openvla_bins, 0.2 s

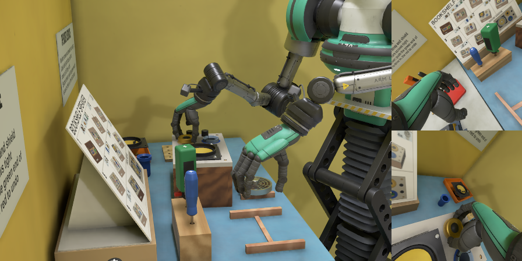R -29 18 1440, 0 96 29, -71 -20 67, 44, tips 14 16 124, 24 75 125, 6 76 125, -10 44 56, -22 42 51. L 131 112 945, 2 95 30, 99 -5 9, 56, tips 15 -11 124, 21 -82 125, 4 -82 125, -13 -83 122, -28 -84 109. Base. Camera 593, -2 -95 -30

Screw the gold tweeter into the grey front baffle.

128 128 128 128 129 128 79 127 124 129 128 130 128 128 129 128 128 128 128 128 128 128 128 128 128 128 128 128 148 128 128 128 128 128 128 128 128 128 128 128 128 128 128 128 128 128 128
